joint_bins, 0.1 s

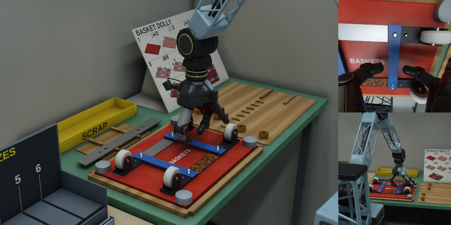R joints 3 34 -4 111 3 35 75, 668 -67 51, 0 -1 -100, 11 -99 1, 43, tips 0 -38 162, 30 125 157, 0 28 160, -30 125 156. Torso joints 468. Base. Camera -116 961 695, 60 -69 -40, -76 -65 1

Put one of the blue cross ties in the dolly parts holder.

128 129 128 128 128 127 128 67 128 129 128 128 128 128 128 128 128 128 128 128 128 128 128 128
